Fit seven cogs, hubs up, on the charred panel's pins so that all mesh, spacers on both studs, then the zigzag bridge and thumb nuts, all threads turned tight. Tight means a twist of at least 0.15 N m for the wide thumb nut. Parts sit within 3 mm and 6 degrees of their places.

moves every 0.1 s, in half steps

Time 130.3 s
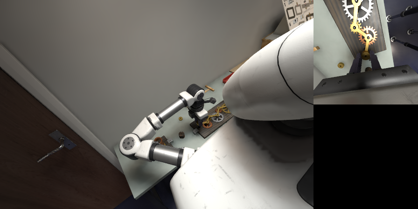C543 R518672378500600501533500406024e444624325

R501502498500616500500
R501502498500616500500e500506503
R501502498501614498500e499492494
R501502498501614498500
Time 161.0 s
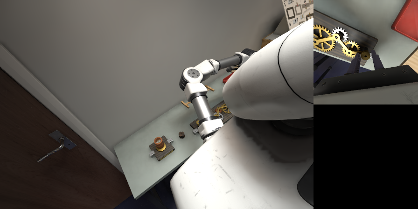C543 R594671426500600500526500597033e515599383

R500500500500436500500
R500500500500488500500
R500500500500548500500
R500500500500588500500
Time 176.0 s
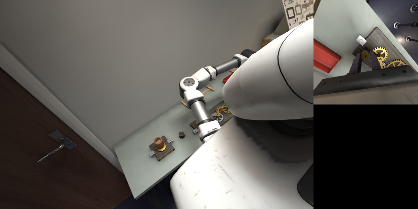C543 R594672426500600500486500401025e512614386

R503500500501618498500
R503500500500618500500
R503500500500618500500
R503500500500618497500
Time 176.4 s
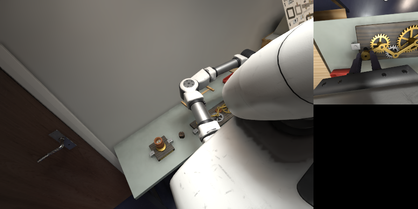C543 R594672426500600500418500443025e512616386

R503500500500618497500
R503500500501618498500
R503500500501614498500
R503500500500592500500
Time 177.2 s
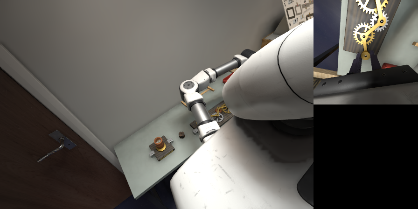C543 R594672426500600500414500551025e512619387

hold
hold
R503500500500500500500
R503500500500506500500
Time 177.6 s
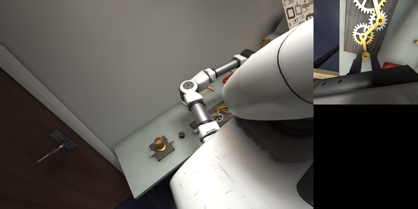C543 R594672426500600500415500553024e512619387

R503500500500534500500
R503500500500560500500
R501500498500552500500
hold
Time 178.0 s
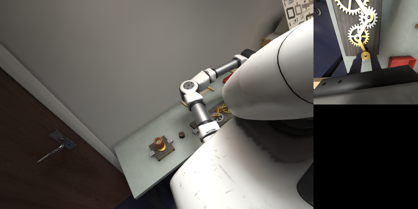C543 R594672426500600500434500575025e512620387

hold
hold
R501500498498502499519
hold
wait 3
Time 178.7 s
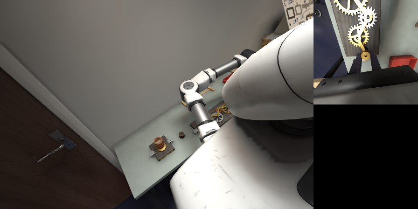C543 R594672426500600500435500576024e512620387

hold
hold
hold
R499500502500500500500
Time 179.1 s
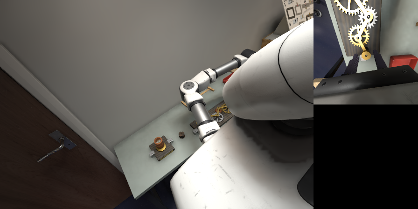C543 R594672425500600500435500576043e512620387

hold
R500492500
R500478500
R501456498
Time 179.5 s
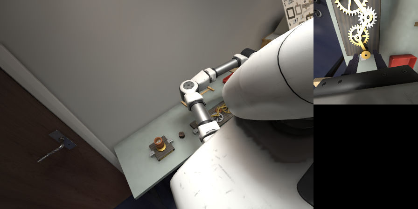C543 R594670426500600500435500576043e512619387

R502434497
R508418489
R514412478
R521416468
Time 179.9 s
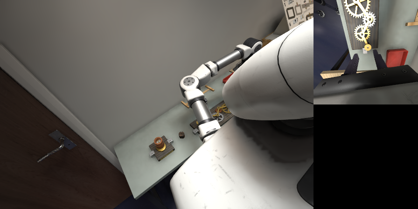C543 R596655423500600500435500576043e514611386

R526428462
R523446462
R519464471
R510480483
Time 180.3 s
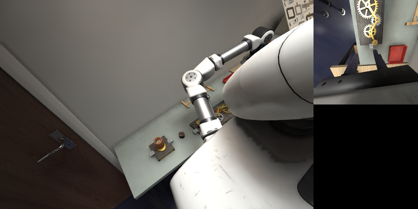C543 R600643416500600500435500576043e517605385

hold
R501498498
hold
hold
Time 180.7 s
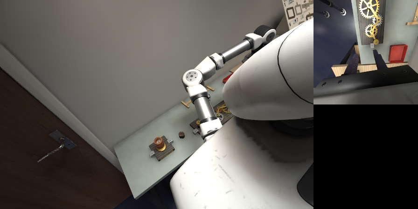C543 R601642415500600500435500576043e517604385

hold
hold
hold
hold
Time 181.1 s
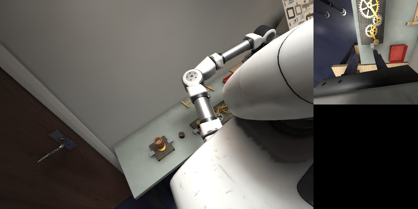C543 R601642415500600500435500576043e517604385

hold
hold
hold
hold
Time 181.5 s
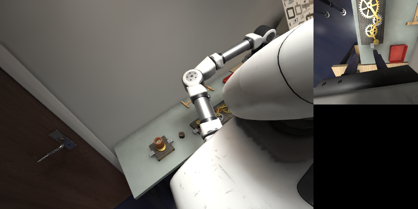C543 R601642415500600500435500576043e517604385

done
